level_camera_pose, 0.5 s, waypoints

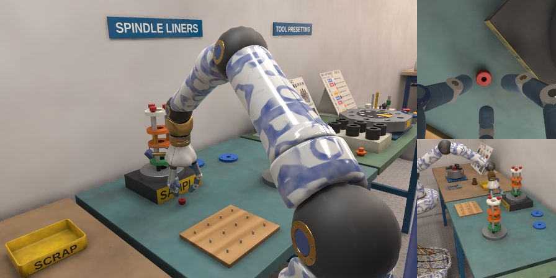R -97 413 854, -5 99 11, 47 -8 88, 38, tips 0 -26 147, 23 14 147, -23 13 147. Base. Camera 1289, -1 29 96, 100 4 0
R476603463495599511547492588038t500500500i500500500m500500500 B500500500

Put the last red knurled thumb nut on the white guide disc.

R476604463500600500545500589037
